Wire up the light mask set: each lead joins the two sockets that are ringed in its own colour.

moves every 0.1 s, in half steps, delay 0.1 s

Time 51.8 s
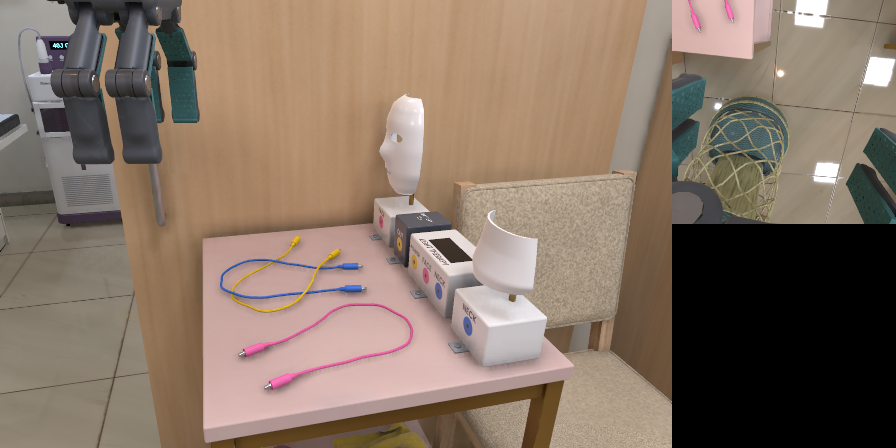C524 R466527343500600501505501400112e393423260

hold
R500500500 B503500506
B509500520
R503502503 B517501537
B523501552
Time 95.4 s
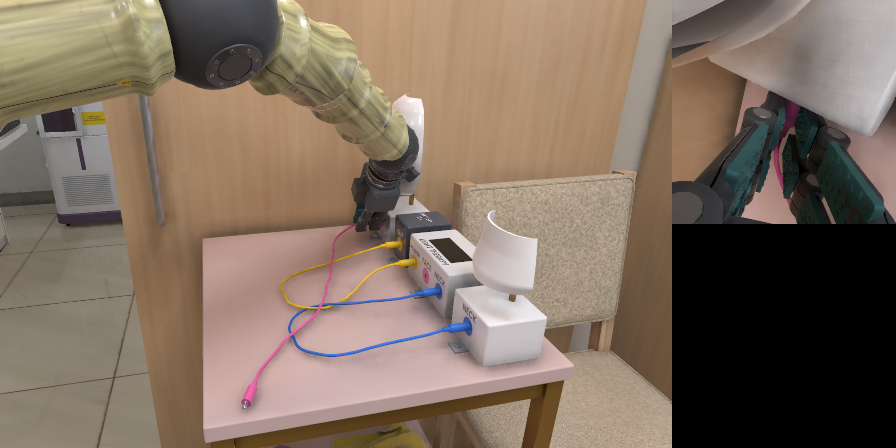C524 R520607493488582556518557420011e474507367

R500498500500500500523
R502498501
R502500501
R498498499500500500506
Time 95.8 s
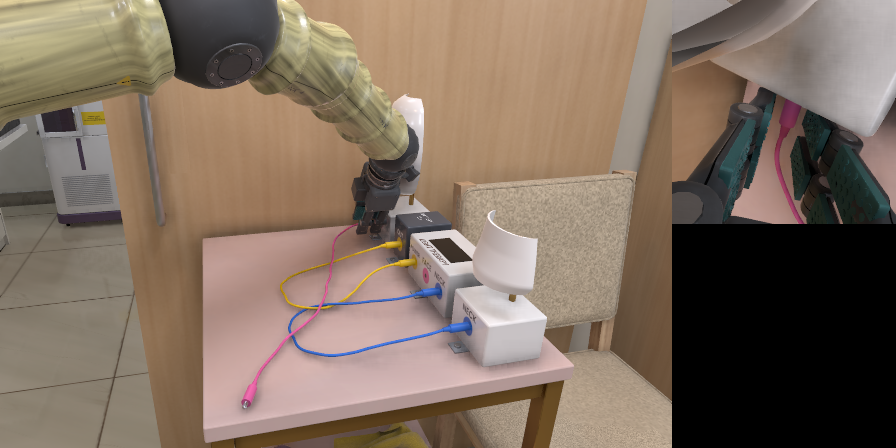C524 R520606493488582556518557420034e474507367

R482488491
R467476481500502500500
R456470461498508499500
R452472442494518498500e490404460
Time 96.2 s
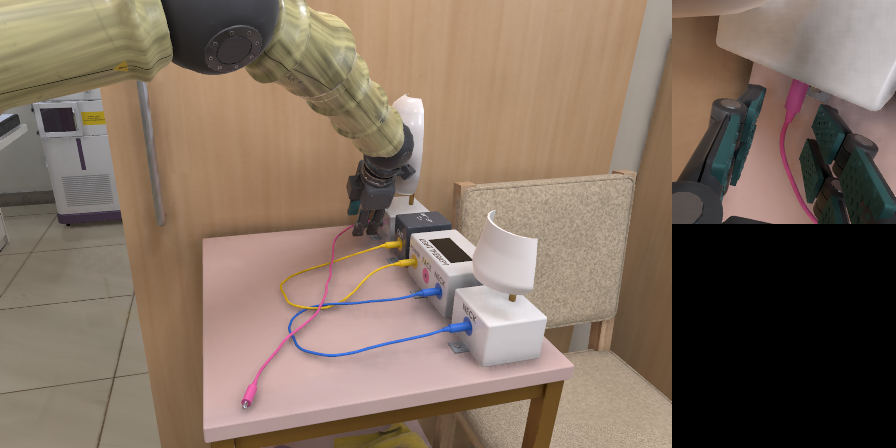C524 R516604491488582556518557420040e474502365

R453482419488534499500e478388461
R456490396483548501500e457372478
R459496389482554502500e427364512
R461500388481558504500e405372542
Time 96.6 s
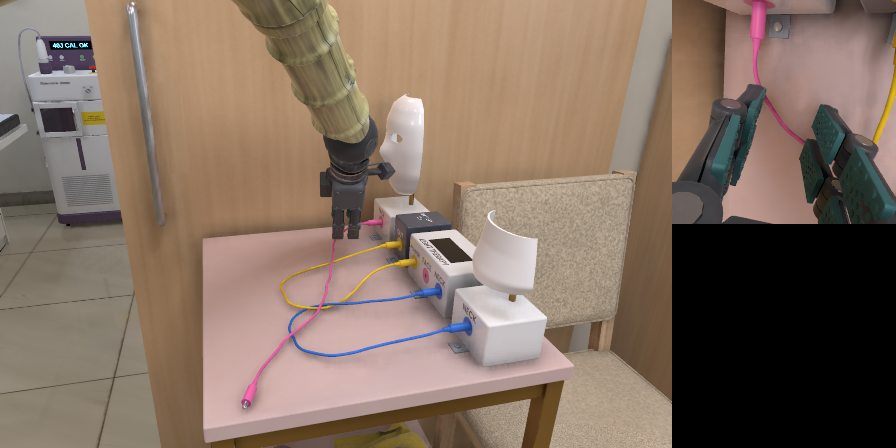C524 R506600474501586551498551414040e469477357

R465504386478560504500e392388558
R466504381478560507500e389406563
R465502379480562508500e394424559
R464500380481562511500e402440553
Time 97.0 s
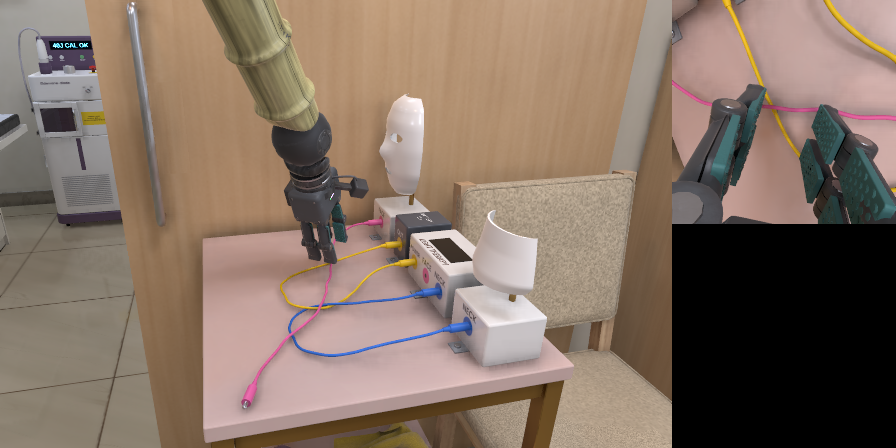C524 R498600450517592536459539418040e448453367

R463502382482560512500e424454536
R462502384484562513500e449464512
R462502384486562517500e473470490
R463502382488562518500e483474482
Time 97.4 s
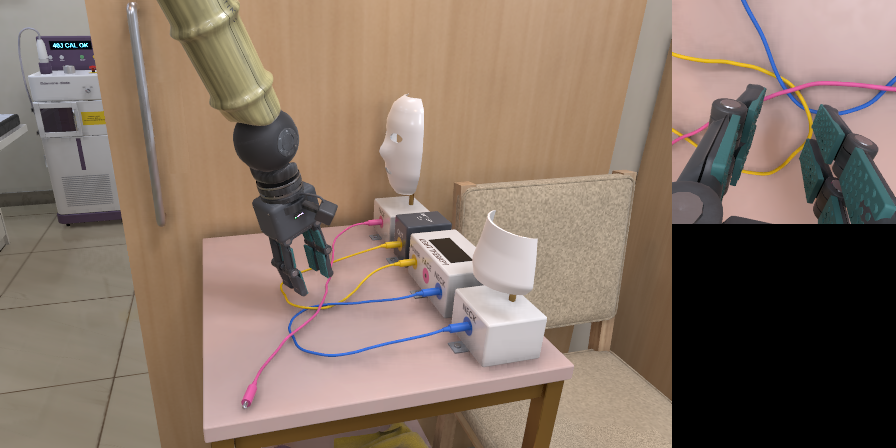C524 R489600424520597516423526442040e432442372

R462502384491560518500
R461502385492560519500
R461500388494560520500
R463500394497556519500
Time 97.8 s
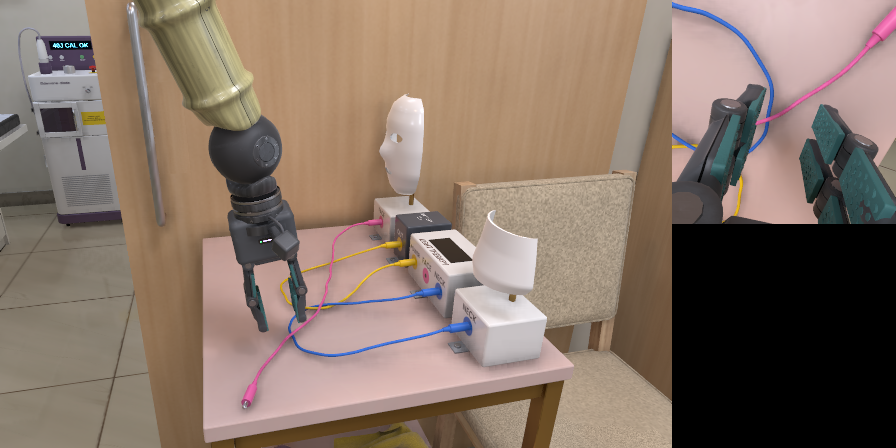C524 R481601398511599503402512482040e429436367

R471502421499542516500
R481502449501528510500
R492502476499514504500
R497500493
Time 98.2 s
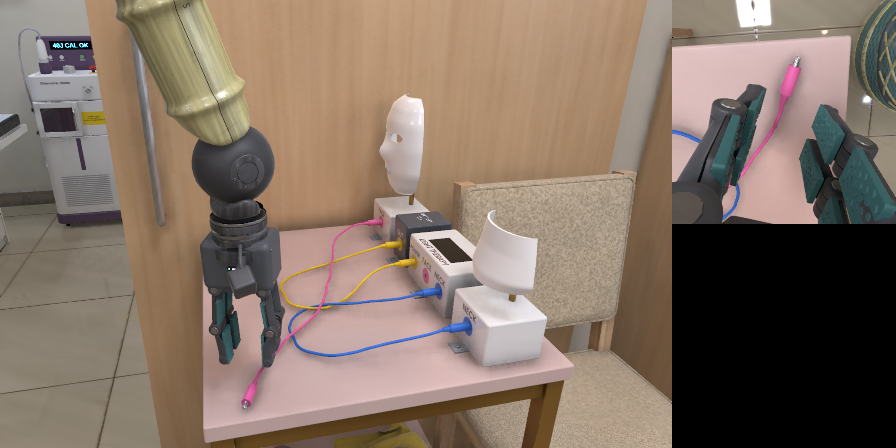C524 R474601380501600501401501514040e432432357

hold
hold
hold
hold
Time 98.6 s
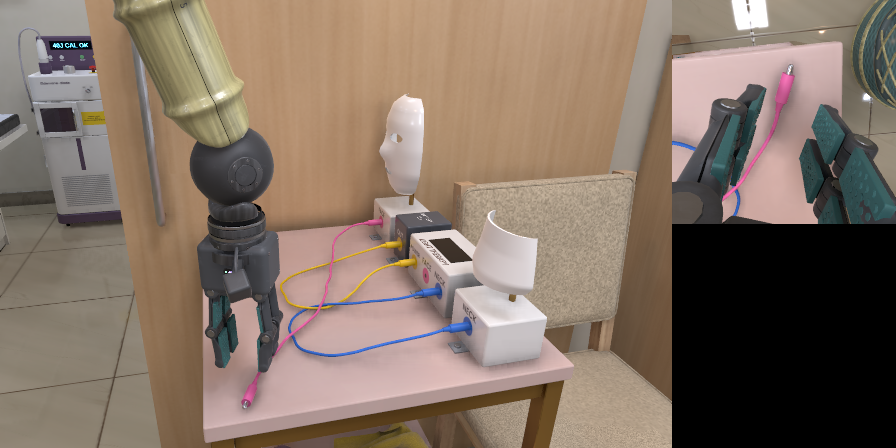C524 R474601379500600500401500516040e432432357

R503516499499500502484
R507534500e529526507
R507544500e534532510
R504542501501498498500e528530512
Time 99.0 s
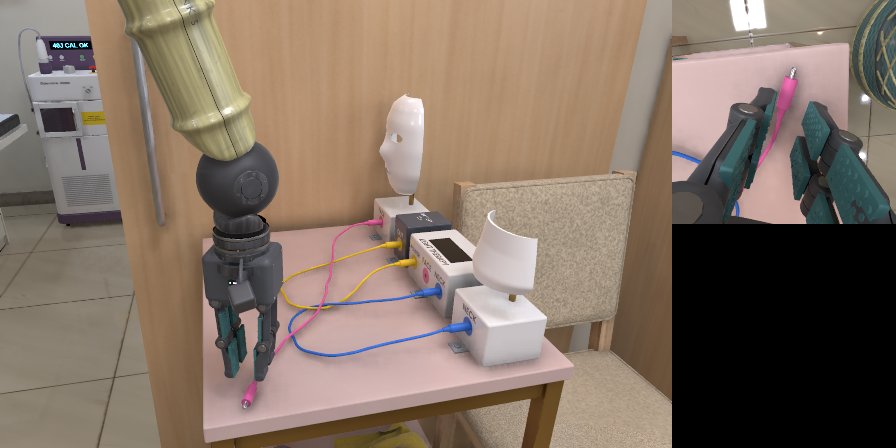C524 R475605379499600500401499516024e435435358

R500534500e523526513
R500526500e518520509
R500518500e510514507
R500510500e505510503
